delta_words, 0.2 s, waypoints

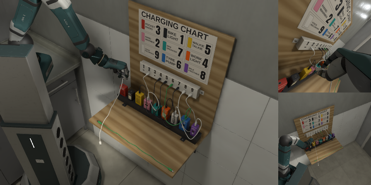R -78 902 1107, 29 96 4, 94 -28 -21, 1, tips 15 35 124, 16 57 125, 7 45 62. Base. Camera 1989, 0 67 74, 100 0 0

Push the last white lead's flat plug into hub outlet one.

R right 44 down 17 away 32 tipaway 35 cw 22 tipright 9 close 1t501511496i502488496m500500500
